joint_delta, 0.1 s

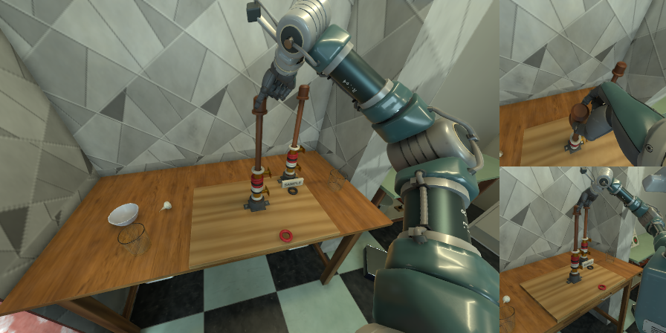R joints 114 59 -74 96 -110 95 -91, 586 -287 477, 38 32 -87, 66 -75 1, 20, tips 15 21 124, 16 68 125, 7 45 63, -10 43 57, -21 41 51. Torso joints 672. Base. Head -25 35. Camera 132 -41 610, 74 -34 -58, -42 -91 0

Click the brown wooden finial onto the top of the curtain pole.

R490506497509497493505485t504534488i504466486m500500500r499501500l500500500 B500500500
